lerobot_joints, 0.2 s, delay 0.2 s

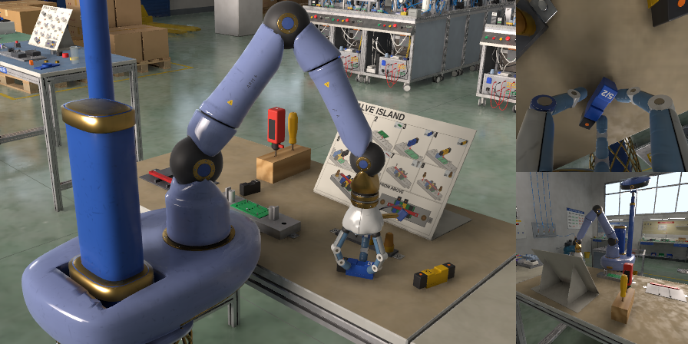R joints 23 30 -25 127 26 28 88, 316 -255 31, 0 -1 -100, -91 -40 0, 46, tips 0 -34 147, 26 15 143, -26 15 142. Torso joints 577. Base. Camera -710 -935 716, 67 65 -36, 70 -71 0
{"j1.pos": 22.8, "j2.pos": 30.0, "j3.pos": -25.1, "j4.pos": 126.8, "j5.pos": 26.2, "j6.pos": 28.0, "j7.pos": 87.8, "grip.pos": 33, "thumb_x.pos": 0.0, "thumb_y.pos": -33.5, "thumb_z.pos": 147.1, "index_x.pos": 26.1, "index_y.pos": 14.9, "index_z.pos": 142.6, "middle_x.pos": -26.0, "middle_y.pos": 14.9, "middle_z.pos": 142.4, "t1.pos": 576.9, "forward.pos": 0.0, "left.pos": 0.0, "turn_left.pos": 0.0}

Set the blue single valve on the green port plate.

{"j1.pos": 22.8, "j2.pos": 30.0, "j3.pos": -25.1, "j4.pos": 126.8, "j5.pos": 26.2, "j6.pos": 28.0, "j7.pos": 87.8, "grip.pos": 25, "thumb_x.pos": 0.0, "thumb_y.pos": -27.2, "thumb_z.pos": 150.1, "index_x.pos": 22.0, "index_y.pos": 12.4, "index_z.pos": 144.0, "middle_x.pos": -21.9, "middle_y.pos": 12.5, "middle_z.pos": 143.8, "t1.pos": 576.9, "forward.pos": 0.2, "left.pos": 0.1, "turn_left.pos": 0.0}
